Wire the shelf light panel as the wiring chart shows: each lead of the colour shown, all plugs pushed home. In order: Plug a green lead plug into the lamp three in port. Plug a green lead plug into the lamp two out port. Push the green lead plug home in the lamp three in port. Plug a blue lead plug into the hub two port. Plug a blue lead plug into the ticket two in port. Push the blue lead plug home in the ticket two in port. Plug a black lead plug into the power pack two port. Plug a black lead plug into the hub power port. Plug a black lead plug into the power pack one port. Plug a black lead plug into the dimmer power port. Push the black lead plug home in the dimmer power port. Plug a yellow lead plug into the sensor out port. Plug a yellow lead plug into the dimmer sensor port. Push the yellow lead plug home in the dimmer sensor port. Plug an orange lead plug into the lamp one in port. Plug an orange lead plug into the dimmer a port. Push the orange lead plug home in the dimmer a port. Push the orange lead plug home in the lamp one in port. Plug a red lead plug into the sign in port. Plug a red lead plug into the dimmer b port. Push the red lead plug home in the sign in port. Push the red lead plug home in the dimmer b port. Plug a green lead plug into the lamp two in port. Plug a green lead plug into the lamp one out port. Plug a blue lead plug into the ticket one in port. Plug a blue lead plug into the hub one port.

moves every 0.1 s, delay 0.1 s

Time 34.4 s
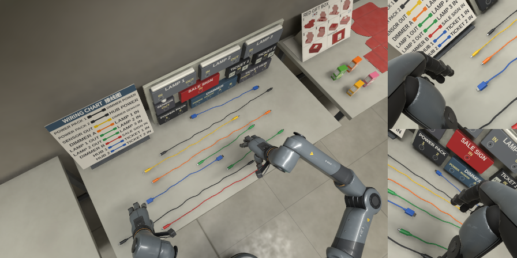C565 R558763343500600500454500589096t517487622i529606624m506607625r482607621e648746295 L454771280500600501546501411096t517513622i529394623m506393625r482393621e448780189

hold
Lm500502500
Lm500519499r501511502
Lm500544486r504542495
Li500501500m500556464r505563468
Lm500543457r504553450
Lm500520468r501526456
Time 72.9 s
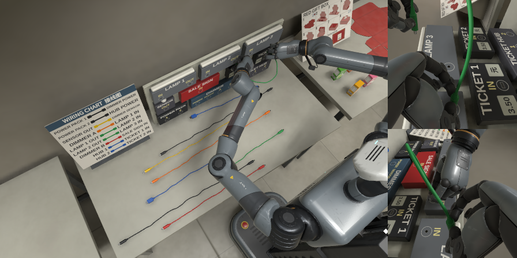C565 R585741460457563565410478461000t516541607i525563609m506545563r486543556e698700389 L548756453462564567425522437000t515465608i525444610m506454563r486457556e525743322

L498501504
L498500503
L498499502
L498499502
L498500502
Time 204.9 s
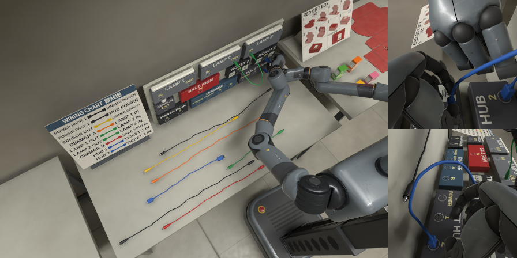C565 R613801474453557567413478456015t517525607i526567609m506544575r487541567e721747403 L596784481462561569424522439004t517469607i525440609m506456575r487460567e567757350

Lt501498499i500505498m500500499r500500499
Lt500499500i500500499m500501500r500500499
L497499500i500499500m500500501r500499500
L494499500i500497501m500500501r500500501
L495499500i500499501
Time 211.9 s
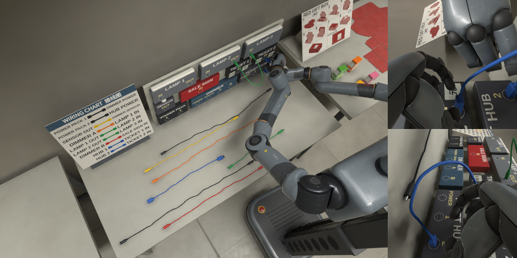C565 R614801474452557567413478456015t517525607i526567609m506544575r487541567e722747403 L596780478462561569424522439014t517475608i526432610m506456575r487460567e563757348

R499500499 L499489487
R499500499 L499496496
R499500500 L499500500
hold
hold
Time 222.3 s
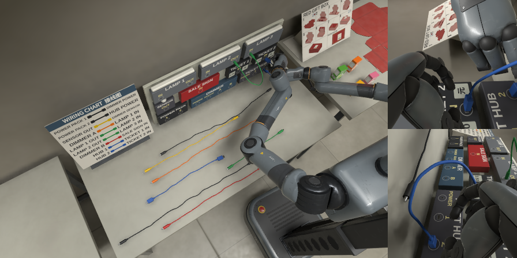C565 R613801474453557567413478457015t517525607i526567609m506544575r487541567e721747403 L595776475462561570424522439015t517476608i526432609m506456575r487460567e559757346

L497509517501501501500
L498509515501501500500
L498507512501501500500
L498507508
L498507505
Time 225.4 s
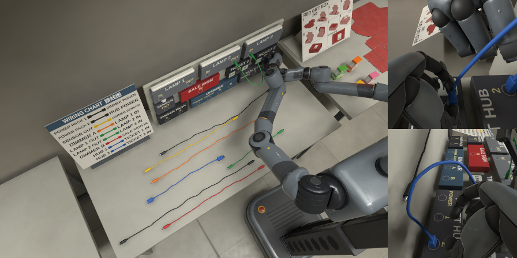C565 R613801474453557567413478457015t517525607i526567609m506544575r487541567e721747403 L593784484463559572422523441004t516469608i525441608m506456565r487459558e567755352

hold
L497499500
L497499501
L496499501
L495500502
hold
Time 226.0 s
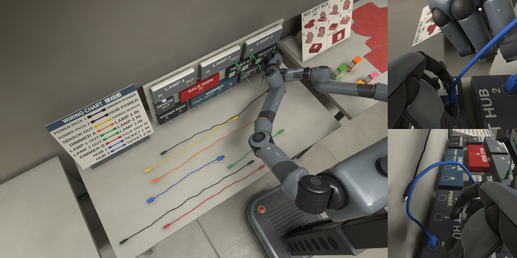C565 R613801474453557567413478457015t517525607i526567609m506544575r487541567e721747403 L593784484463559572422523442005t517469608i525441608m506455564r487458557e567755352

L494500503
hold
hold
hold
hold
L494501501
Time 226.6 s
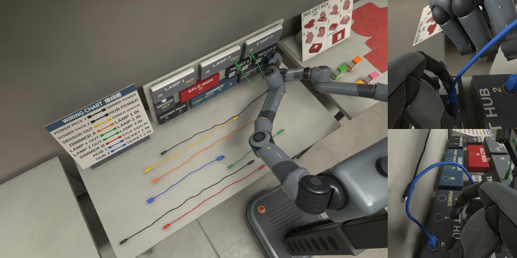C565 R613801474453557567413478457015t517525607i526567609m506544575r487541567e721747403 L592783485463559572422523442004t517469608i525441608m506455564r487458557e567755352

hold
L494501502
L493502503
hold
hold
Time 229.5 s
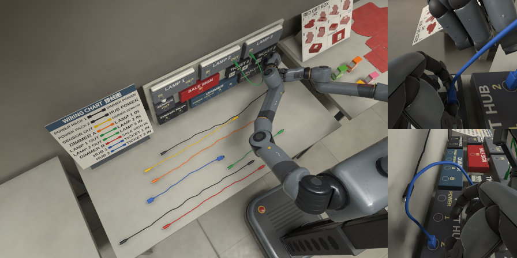C565 R613801474452557567413478456015t517525607i526567609m506544575r487541567e721747403 L591784485463558573422523442004t517468606i525439610m506455564r486457556e567755352

L492501504
hold
hold
L493501503
L496501502
L498500501
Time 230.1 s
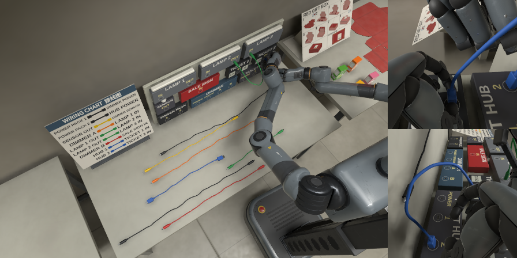C565 R613801474452557567413478456015t517525607i526567609m506544575r487541567e721747403 L591784485463558572422522442004t517468606i525439610m506455564r486457556e567754352

R500501501 L500500500t504479489i498523483
L501500499
L501500499
L501500499
hold
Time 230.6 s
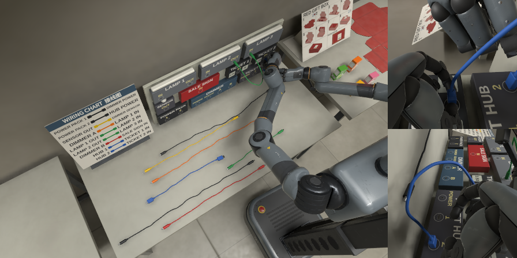C565 R613801474452557567413478456015t517525607i526567609m506544575r487541567e721747404 L592784485462558572422522441004t517468607i525440610m506455564r486457556e567755352

L501500499
hold
L500500500
L498500502
L496500504
L495501505
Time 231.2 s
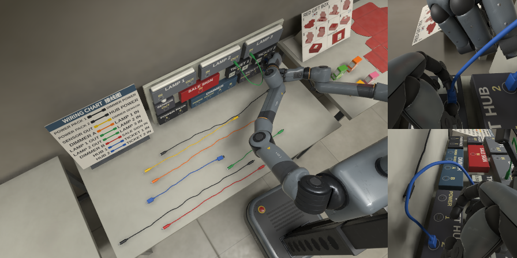C565 R613801474453557567413478456015t517525607i526567609m506544575r487541567e721747403 L592784485463559572422522441004t517468607i525440610m506455564r486457556e568755352

L494502505
R499501501 L493502504
L494502504
L496501503
L498501501t504483492i499518488
L499500501t501494498i499507497
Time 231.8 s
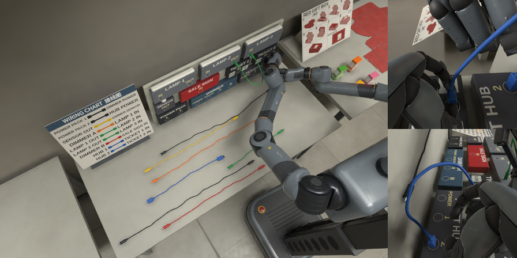C565 R613801474453557567413478457015t517525607i526567609m506544575r487541567e722747403 L592784485463558572422522442004t517468607i525440609m506455564r486457556e568755352

Lt500501500i500499500
L498500501t500502500
Lt500502500i500498500
Lt500503500i500498500
Lt500506500i501493500m500500502r500501502
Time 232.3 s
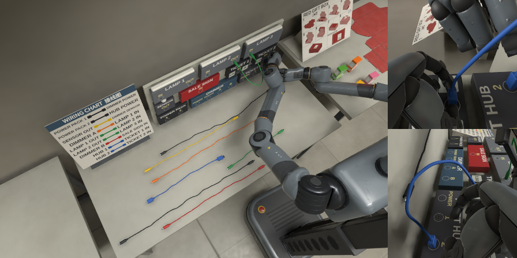C565 R613801474453557567413478456015t517525607i526567609m506544575r487541567e721747403 L591784485463558572422522441007t517470607i525439609m506455564r486457556e567755352

Lm500501505r500501505
Lt500503501m500502507r500501505
L501500500t500500501i500499500m500501507r500501505
L501499499m500500506r500501505
L502490491t501499500r500501504
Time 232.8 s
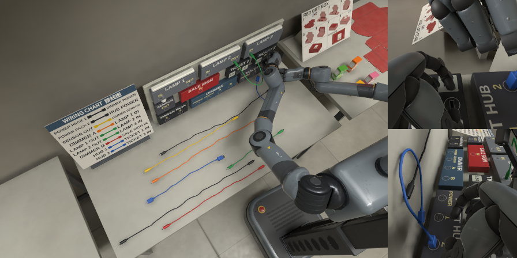C565 R613801474453557567413478456015t517525607i526567609m506544575r487541567e721747403 L591784485463558572422522441015t517476607i526432609m506457570r487458562e568755352

L503481482r500501503
R499499499 L503478478m500500501
L501481479m500500501r500500501
L500489487
hold
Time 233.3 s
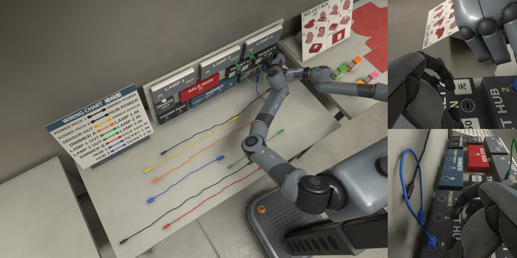C565 R613801474453557567413478456015t517525607i526567609m506544575r487541567e721747403 L593775477463558572422522442014t517475607i526432609m506456574r487460566e559756347

hold
hold
hold
hold
R490500501500505501500t500499500i500502500 L501497498
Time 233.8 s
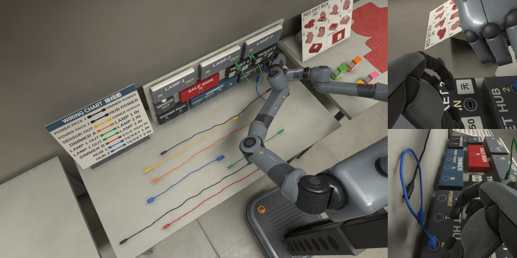C565 R613801474453557567413478456015t517525607i526567609m506544575r487541567e721747403 L593774476463558572422522441014t518475607i526432609m506456575r487460566e558756346

R480501503500511501500 L503494496
R472501503499515500500 L503491494e493496498
R467500504499517500500 L503490492
R466500505500519500500 L504489492
R468501505500519500500 L504490493
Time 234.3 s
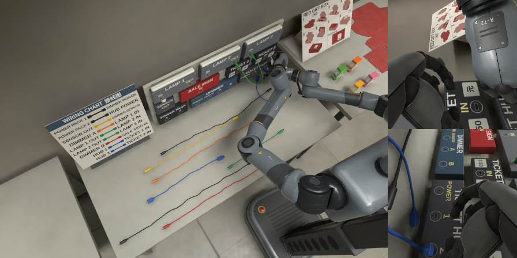C565 R600802477469558575405477478016t517524607i526569609m506544575r487541567e712761400 L595770473463558572422522441014t518475607i526432609m506456575r487460566e555754345

R473502504499517500500 L504491494
R479501503499513500500 L503493495
R489500502500507500500 L502496498
R497500500
hold
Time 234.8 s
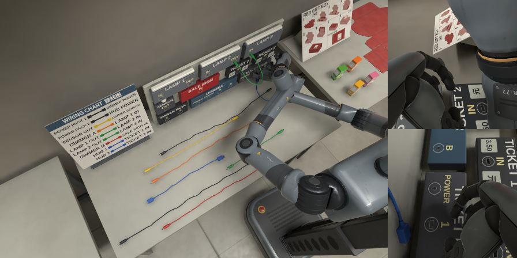C565 R590802478487559580403477500016t517524607i526569609m506544575r487541567e692776390 L596767470463558572422522441014t518475607i526432609m506456575r487460566e554754345

R501500500 L501500500
R499500500
hold
R499506501500503500500
R500517505500508500500
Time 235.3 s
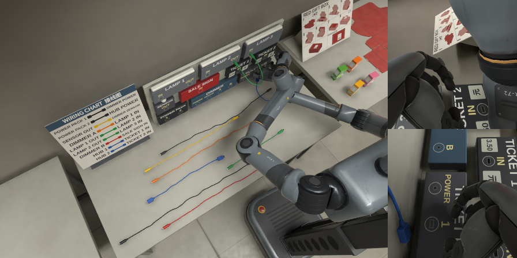C565 R590803479487558580403477501016t517524607i526569609m506544575r487541567e691776390 L596767471463558572422522442014t518475607i526432609m506456575r487460566e554754345

R499527506500510500500
R499531505501509500500
R500529503501507500500
R500522500
R500512499 L500499500
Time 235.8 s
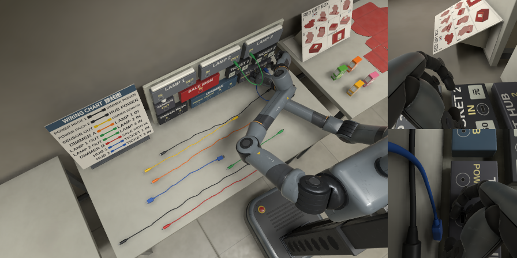C565 R590817481499558581404477515016t517524607i526569608m506544575r487541567e676782378 L596767470463558572422522441014t518475607i526432609m506456575r487460566e554754345

R500505500
hold
hold
R500501500
R499503500
R499504500
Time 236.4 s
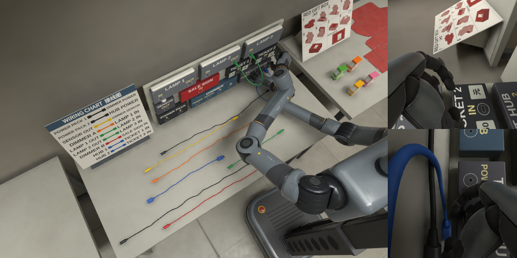C565 R590820480499558581404477515016t517524607i526569609m506544575r487541567e673783376 L596767471463558572422522442014t518475607i526432609m506456575r487460566e554753345

R500504500i500500501
hold
hold
Rt501502500i500497499
Rt501505500i499494499
hold
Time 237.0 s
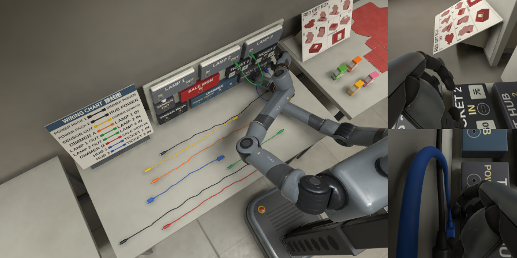C565 R589821480499558581404477515016t516524607i526569609m506544575r487541567e672783375 L596767470463558572422522441014t518475607i526432609m506456575r487460566e554753345

Ri500495500
Ri500496500
Rt501502500i500496500
Rt501502500i500495500
Rt501500500i500500501
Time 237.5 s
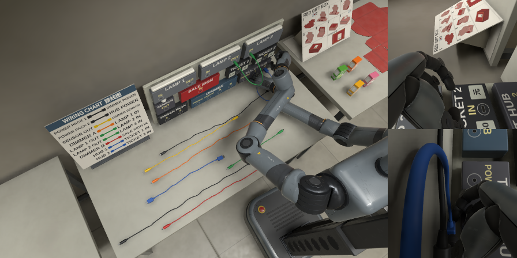C565 R590821480499558581404477515008t516528607i525561609m506544575r487541567e672783375 L596767470463558572422522442014t518475607i526432609m506456575r487460566e554754345

Rt502508497i500493496m500500499r500500499
Rt503515493i499487491m500500497r500500497
Rt502511495i499490494
Rt502511496m500500497r500500497
Ri499490496m500500497r500500497
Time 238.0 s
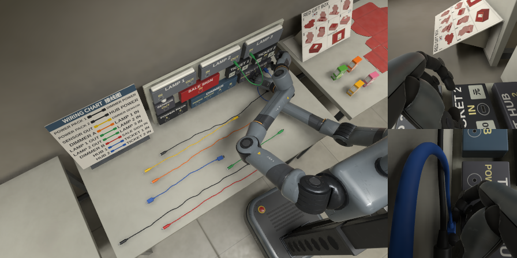C565 R590821480499558581404477515005t517530607i525559608m506544572r487541564e672783375 L596767471463558572422522442014t518475607i526432609m506456575r487460566e554754345

Rm500500497r500500497
Rm500500497r500500497
hold
Rm500500497r500500497 L501500498
R501498498 L506499488500499499500
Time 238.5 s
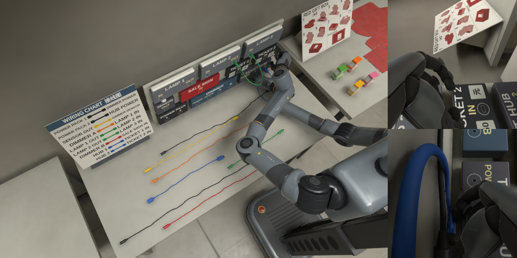C565 R589821480499558581404477515005t516530608i525558609m506544568r487541560e672783375 L596767471463558572422522441014t518475607i526432609m506456575r487460566e554753345

R503497495 L511497476500498499500
R505495494m500500497r500501498 L516496464500497500500
R506492493500499500500 L519495456500496500500
R506488493499496500500 L515496451500495500500
R507485494499493500500m500501499r500502499 L508498449499495500500
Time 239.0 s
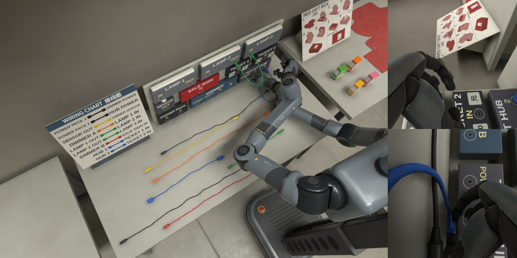C565 R591819478498558581404477515005t516530608i525558609m506544564r487541557e677784375 L603765456460559570425523438014t518475607i526432609m506456575r487460566e552760338

R507480495500491500500 L500501449499494500500
R508477494499490500500 L492502449499494499500e487511469
R508475494499489500500t503514493i499488493 L485504450498494499500e484508465
R508475495499488499500t503517492i499486492 L478506453498493500500e485507461
R508473497499488499500t504519490i499484490 L472508457499494500500e484504456
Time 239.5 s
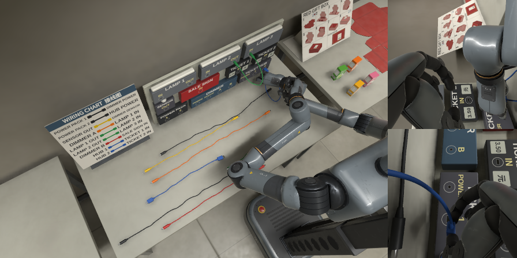C565 R595808475485559579403477499005t516530608i525558609m506545563r486543556e697778387 L601766427454560565432523431014t518475607i526432609m506456575r487460566e545768321

R508472499500488500500t504521489i498482488 L468510460499494500500e483500452
R506470501500488500500t505523487i499480486 L463512464499495500500
R505468502500488500500t505524486 L459513468499495500500
R505468503500488500500t505526485i498478485 L457514471499495500500
R505468503500488500500 L457514473500496500500
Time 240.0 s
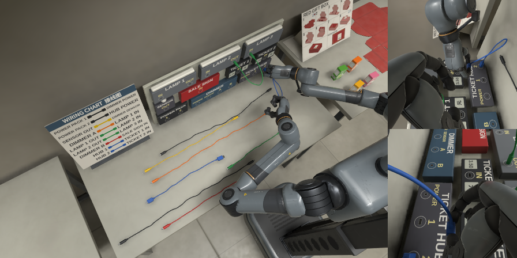C565 R598792474468559574405478477005t516530608i525558609m506545563r486543556e712756403 L583771406448561560439522424014t518475607i526432609m506456575r487460566e536766294

R505470504500489500500 L457513474500496500500
R505473504500490500500 L458513474500496500500
R505477503500492500500t506524486i498479485 L464511478500496500500
R504482502500494500500t507522488i499480487 L472509483500497501500e500481472
R502491501500496500500t506518491i499484490m500500499r500500499 L484505490500498501500
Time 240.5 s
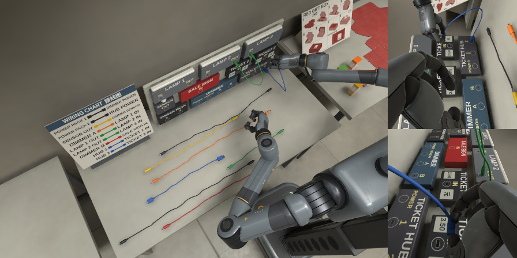C565 R600776476454558567411478459004t514531608i525558609m506545563r486543556e716729411 L560778392444562556444523420014t518475607i526432609m506456575r487460566e533754267

Rt505513493i499488493
Rt505513494
Rr500500501 L500500501
hold
hold
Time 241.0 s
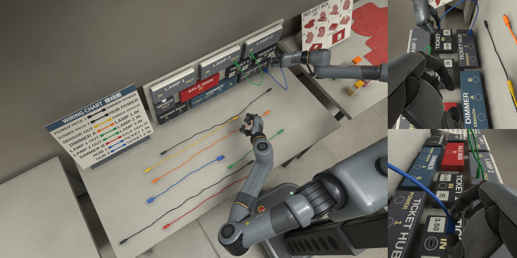C565 R601774476452558565413478456005t516530608i525558609m506545562r486543555e716725412 L556779389443561555446522419014t518475607i526432609m506456575r487460566e533751263

R496508503
R493517506501500500500
R491520507501500501500
R491518507501500501500
R493512507
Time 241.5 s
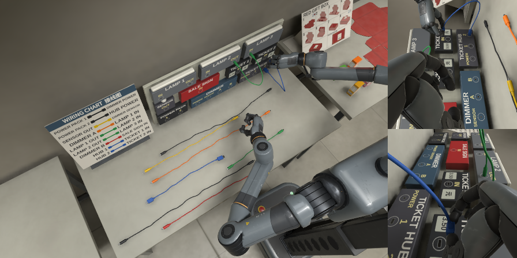C565 R598780478452558566413478456005t516530608i525558609m506545562r486543556e712730412 L556779390443561555446522419014t518475607i526432609m506456575r487460566e533751263

R495505506
R496501505
R497501505
R498500504
hold
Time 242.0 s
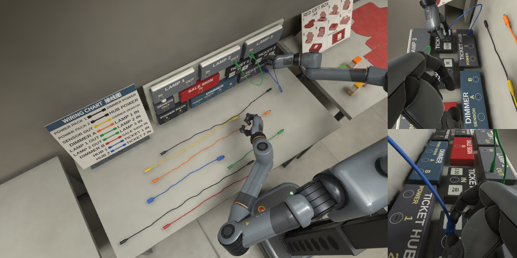C565 R595783482452557566413478456005t516530608i525558609m506545562r486543556e707732413 L556779389443561555446522419014t518475607i526432609m506456575r487460566e533751263

hold
hold
R500502502501501500500
R499504504
R498503504
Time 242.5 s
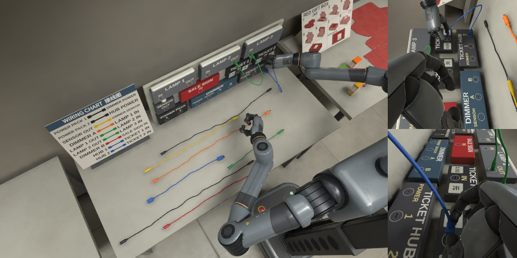C565 R595784483452557567413478456005t516530608i525558609m506545562r486543556e707733413 L556779389443561555446522419014t518475607i526432609m506456575r487460566e533751263

R498500503
R498499502
R498499503
Rt503516492i499487492m500500501
R499500503t503518491i499484490
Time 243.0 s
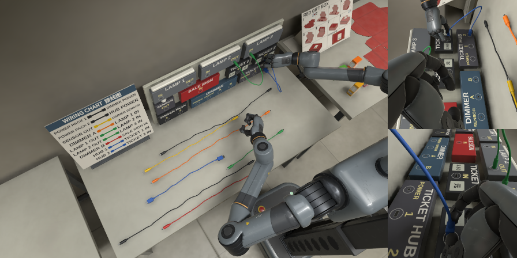C565 R594784484452557567413478456005t517530608i525558609m506545562r486543556e705733414 L556779389443561555446522419014t518475607i526432609m506456575r487460566e533751263

R499500504t503520490i498482489
R499500504t504523488i499480487
Rt504525486i498479485
Rt505526485i498478484
hold
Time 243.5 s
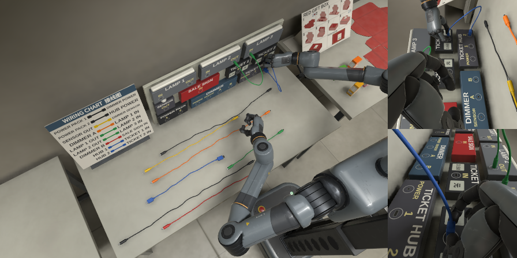C565 R594784484452557567413478456005t516530608i525558609m506545563r486543556e704733414 L556779389443561555446522419014t518475607i526432609m506456575r487460566e533751263

hold
R499501504
hold
hold
R498500504
